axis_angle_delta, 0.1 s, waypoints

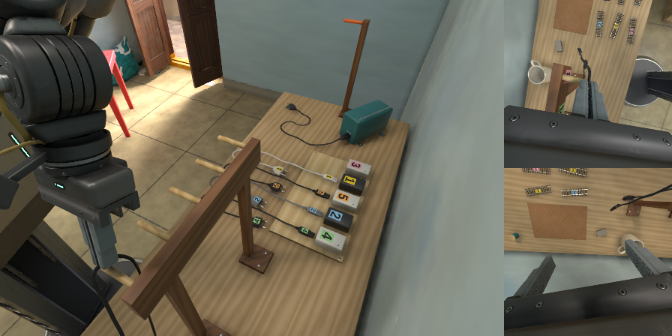R 515 -321 396, 0 0 -100, 0 100 0, 110. L 446 -106 366, 5 -37 -93, -95 27 -16, 3. Camera 667 -227 688, -17 67 -72, 98 21 -3

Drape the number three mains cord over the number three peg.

right position: -0.1 0.1 0.0
left position: 1.7 -0.4 -0.3; rotation: -0.60 -0.63 0.49 0.5; gripper: 0.0
